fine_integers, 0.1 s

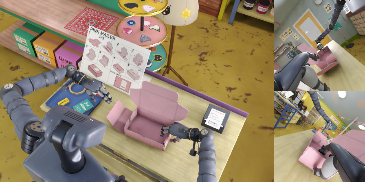R 538 -113 902, -2 44 -90, -14 89 44, 39, tips 15 20 124, 24 74 125, 6 74 125, -10 40 66, -22 39 59. L 484 269 989, 7 -46 -88, -13 87 -47, 96, tips 15 9 124, 24 -104 125, 6 -103 126, -10 -40 66, -21 -39 60. Base. Camera -199 -405 2190, 54 35 -76, 56 -83 1
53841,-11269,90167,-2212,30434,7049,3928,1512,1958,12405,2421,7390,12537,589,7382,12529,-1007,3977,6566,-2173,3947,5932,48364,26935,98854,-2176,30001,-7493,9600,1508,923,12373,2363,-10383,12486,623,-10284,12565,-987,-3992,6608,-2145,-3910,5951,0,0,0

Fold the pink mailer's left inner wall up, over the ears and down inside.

53727,-11286,88334,-2146,30879,6974,3965,1523,1952,12402,2423,7384,12540,586,7388,12525,-981,3815,6893,-2154,3946,5933,48586,27281,97893,-2211,29994,-7796,7242,1513,-558,12426,2331,-8998,12547,623,-9196,12567,-975,-4001,6667,-2097,-3836,5952,3,0,-2
